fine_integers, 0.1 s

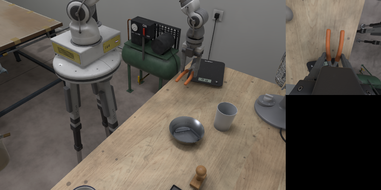R 496 153 96, 0 0 -100, -100 -5 0, 49. Camera 824 -634 670, -45 61 -65, 80 60 0
49578,15281,9591,22781,-21600,32,4915

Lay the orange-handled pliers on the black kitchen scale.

50010,21217,9692,22805,-21637,31,3915
